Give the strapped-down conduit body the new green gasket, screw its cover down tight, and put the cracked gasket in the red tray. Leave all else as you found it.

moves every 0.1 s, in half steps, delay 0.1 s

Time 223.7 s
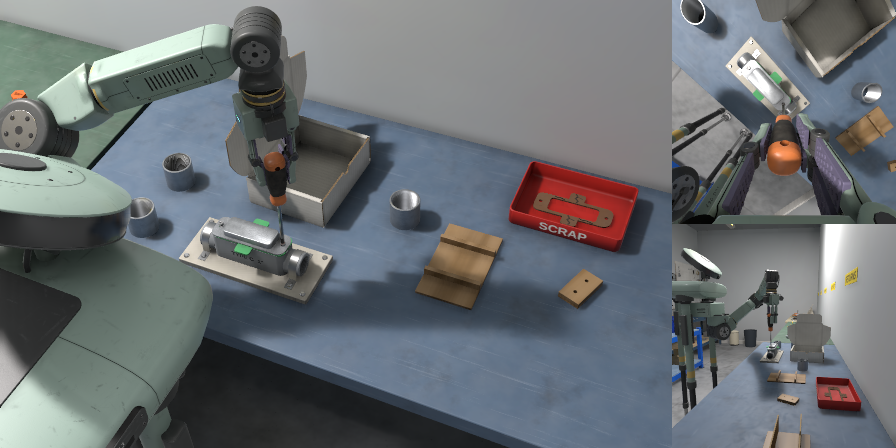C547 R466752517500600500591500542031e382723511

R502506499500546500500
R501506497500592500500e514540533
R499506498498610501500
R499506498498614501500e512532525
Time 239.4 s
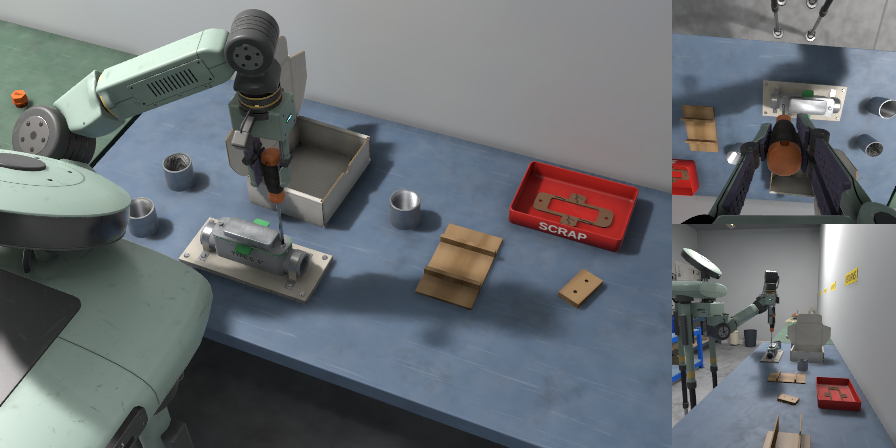C547 R465752517501600500407501537031e384733518

R500506500
R500496500
R498486501499498503500
R499480498501460502500
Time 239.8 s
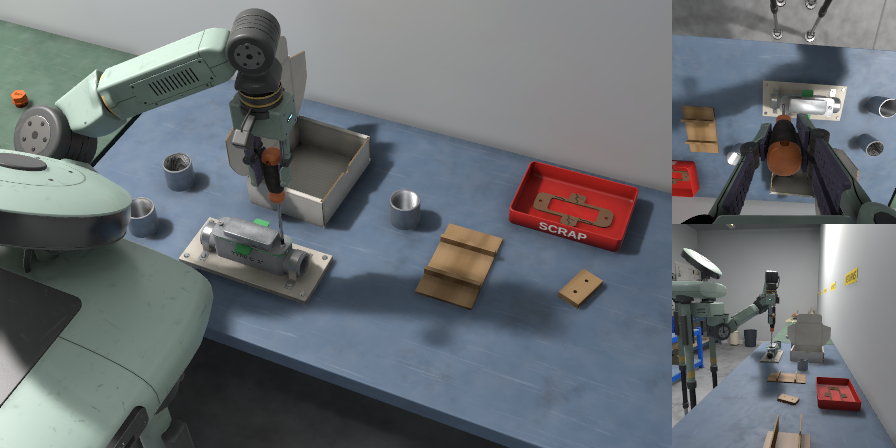C547 R465752517500600500407501537031e385733518

R498480496501414502500e482438453
R499486498500392500500e476434445
R498488501500390500500e485462465
R493488503500390500500e491488486
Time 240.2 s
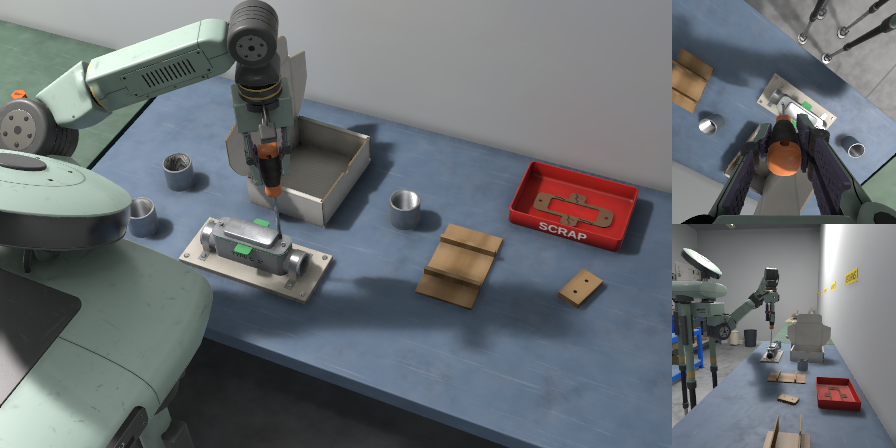C547 R465748517500600500403500475031e382723510

R487488506500388500500e490500494
R479492508500390500500e484504494
R474498510500390500500e475490476
R469500515501390502500e471478463
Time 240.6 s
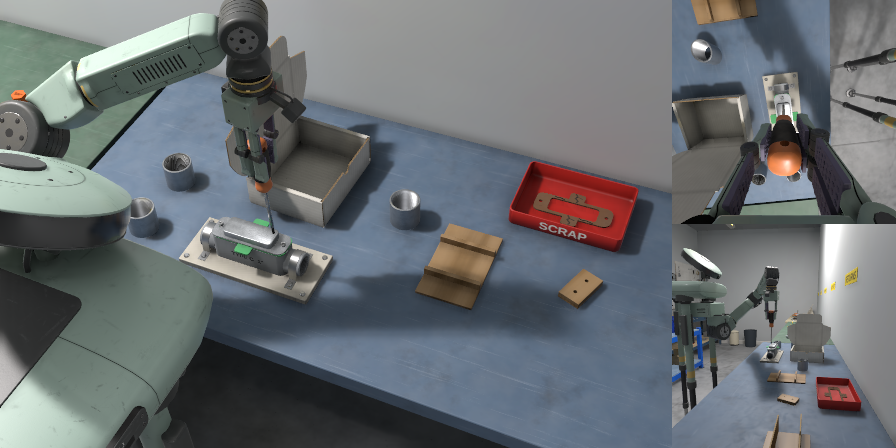C547 R461747518500600500455500411031e379721508

R468500516501390502500e474496479
R466500516500390500500e475514494
R463500520500388500500e476522501
R461500521500390500500e478520500
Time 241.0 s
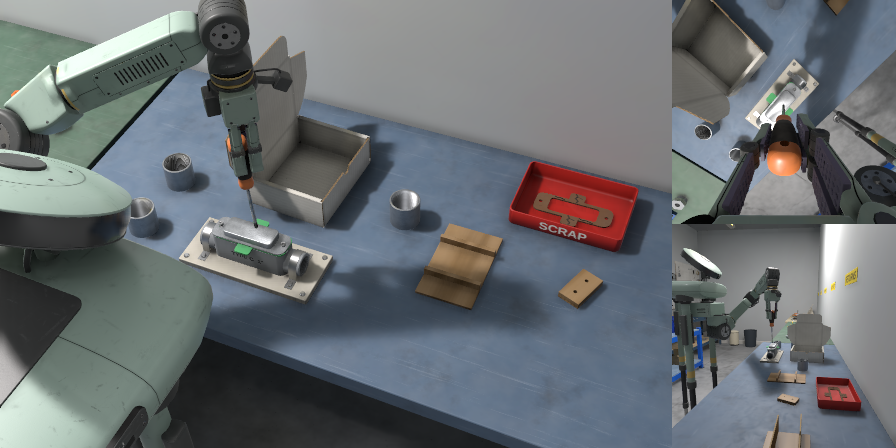C547 R454747522500600500537500407031e373720503

R461500521499390503500e477514493
R465500519499392503500e480516496
R465500519501390502500e480516496
R468500517500388500500e480512494
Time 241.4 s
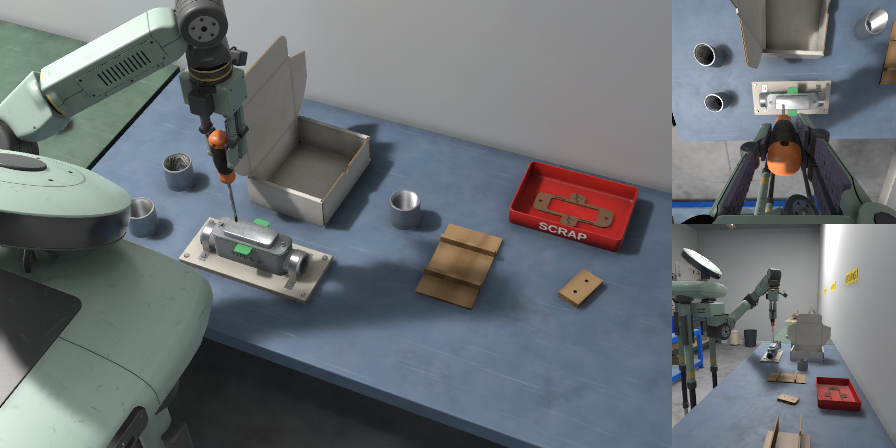C547 R446747526500600500594500465031e368724502

R471500514500388500500e483510493
R475502512501390502500e487510495
R482506509501392502500e489508496
R489508505500388500500e492506497
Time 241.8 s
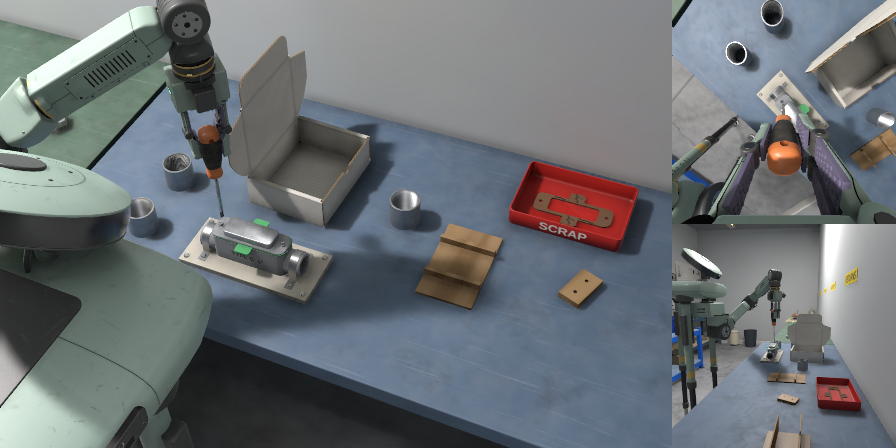C547 R440747529500600500588500547031e364727501

R493508503500388500500e494508501
R496508502498390501500e496498495
R498508501498398501500e496494491
R500504500500436500500e497496493
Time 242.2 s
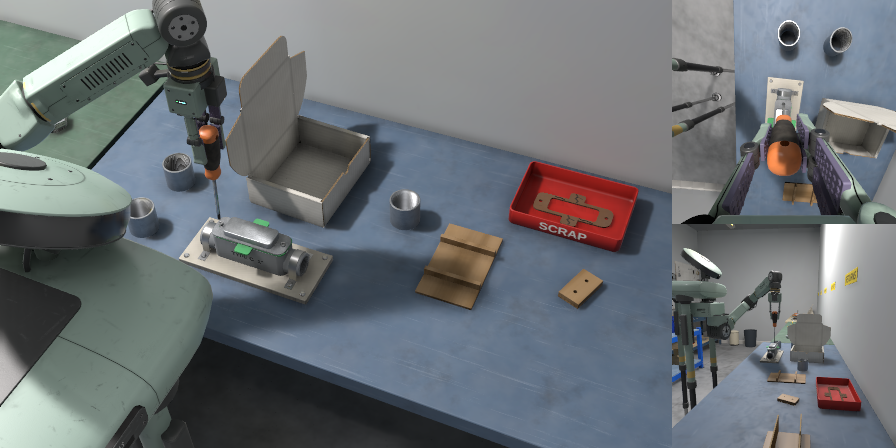C547 R438749530500600500515500599031e363727500

R500500500500478500500
R500498500500496500500
hold
R500500500
hold
